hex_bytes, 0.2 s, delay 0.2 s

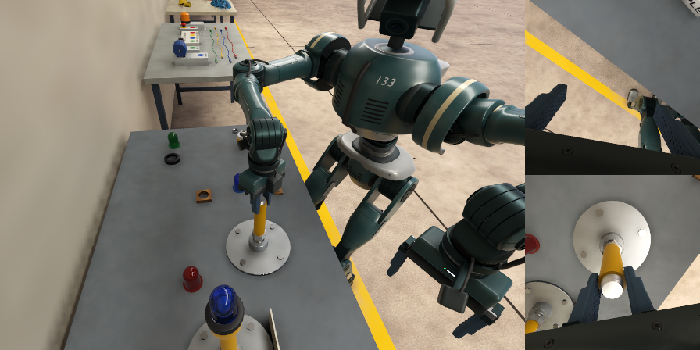R 19 502 458, 0 100 1, 67 -1 74, 30. L 291 439 203, 0 100 0, -57 0 82, 110. Base. Camera 684, 3 66 75, 100 -4 0

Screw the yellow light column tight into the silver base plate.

7FD7F88028007F7DBDD03800800800800800800000800800800
